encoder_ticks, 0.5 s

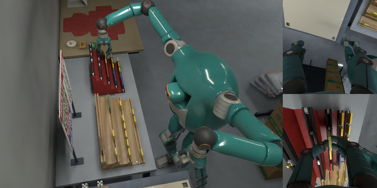R joints 40 111 -50 89 -69 73 8, 338 -608 961, -1 0 -100, -97 25 1, 0, tips 0 -8 145, 12 9 147, -12 10 146. L joints 116 107 -82 113 -64 104 -58, 332 407 1155, 0 0 -100, 0 -100 0, 126, tips 0 75 145, 12 -74 147, -12 -74 147. Torso joints 476. Base. Camera 717 689 2083, -30 -58 -76, -90 42 4
2506,3310,1481,3064,1264,2876,2138,0,0,-8,145,12,9,147,-12,10,146,3372,3271,1117,3330,1315,3235,1393,126,0,75,145,12,-74,147,-12,-74,147,476,0,0,2048

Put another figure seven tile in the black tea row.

2500,3308,1477,3065,1264,2864,2158,0,0,7,138,12,-6,141,-12,-3,140,3372,3271,1117,3330,1315,3235,1393,126,0,75,145,12,-74,147,-12,-74,147,476,0,0,2048
